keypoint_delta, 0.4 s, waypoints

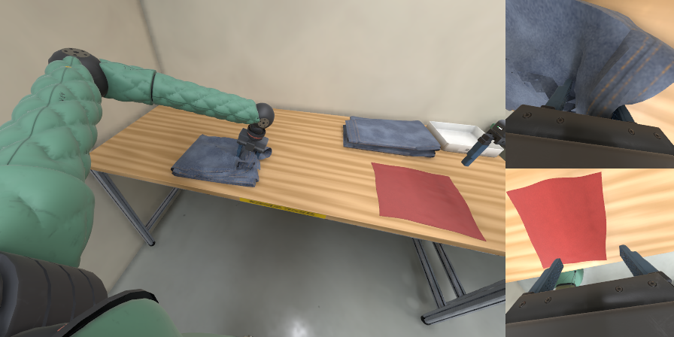R 666 355 403, 0 100 -1, 97 0 -25, 105. L -29 514 632, -28 96 7, 92 29 -25, 63. Base. Head 20 42. Camera 1338, 0 67 74, 100 0 0

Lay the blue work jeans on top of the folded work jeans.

R500500500 L503506499465495510493490502 B500500500
